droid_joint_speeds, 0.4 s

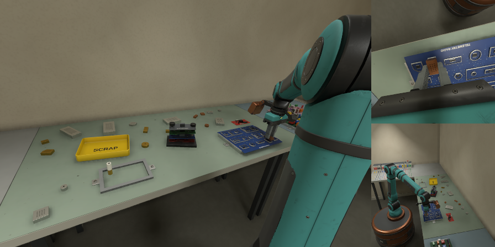R joints 63 6 105 0 69 -51, 349 -570 49, 0 0 -100, 21 98 0, 24. Base. Camera 80 245 436, 67 -60 -44, -64 -77 8

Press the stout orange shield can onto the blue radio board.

[0.00, 0.02, 0.04, 0.00, -0.06, 0.00, 1.00, 0.000, 0.000, 0.000]
